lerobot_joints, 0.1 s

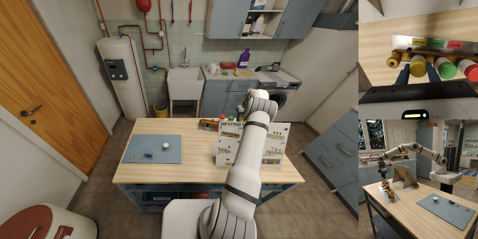R joints 27 59 54 0 67 156, 697 -330 129, 1 0 -100, 6 100 0, 41. Torso joints 575. Base. Head 0 42. Camera 6 151 753, 74 0 -67, 0 -100 0
{"j1.pos": 27.4, "j2.pos": 58.6, "j3.pos": 54.4, "j4.pos": 0.1, "j5.pos": 66.5, "j6.pos": 156.2, "grip.pos": 37, "t1.pos": 575.1, "forward.pos": 0.0, "left.pos": 0.0, "turn_left.pos": 0.0, "pan.pos": 0.0, "tilt.pos": 42.1}

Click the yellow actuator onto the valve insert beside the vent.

{"j1.pos": 27.4, "j2.pos": 59.7, "j3.pos": 54.3, "j4.pos": 0.1, "j5.pos": 65.7, "j6.pos": 156.2, "grip.pos": 28, "t1.pos": 574.7, "forward.pos": 0.1, "left.pos": 0.0, "turn_left.pos": 0.0, "pan.pos": 0.0, "tilt.pos": 42.1}
